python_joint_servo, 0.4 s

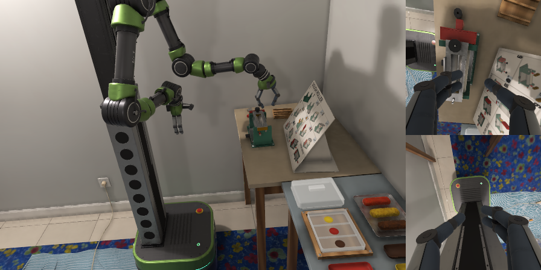R joints -69 -37 122 17 -50 152, 148 -18 961, -1 -3 -100, 0 -100 3, 28, tips 0 -23 146, 12 22 147, -12 22 147. L joints -14 9 87 -13 -57 -160, 599 117 982, 1 -1 -100, 100 5 1, 39, tips 0 29 145, 12 -27 147, -12 -28 147. Torso joints 830. Base. Camera 361 -1308 1659, -7 86 -50, 99 1 -12
right.servo_j([-1.196, -0.638, 2.130, 0.294, -0.877, 2.652])
right.gripper.move(0.028)
right.move_thumb(0.000, -0.023, 0.146)
right.move_index(0.012, 0.022, 0.147)
right.move_middle(-0.012, 0.022, 0.147)
left.servo_j([-0.251, 0.160, 1.523, -0.232, -0.989, -2.785])
left.gripper.move(0.039)
left.move_thumb(0.000, 0.029, 0.145)
left.move_index(0.012, -0.027, 0.147)
left.move_middle(-0.012, -0.028, 0.147)
torso.move(0.830)
base.move(0.000, 0.000, 0.000)

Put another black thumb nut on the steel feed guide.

right.servo_j([-1.158, -0.644, 2.133, 0.326, -0.887, 2.604])
right.gripper.move(0.029)
left.servo_j([-0.188, 0.142, 1.552, -0.228, -1.006, -2.795])
base.move(0.000, 0.001, -0.002)
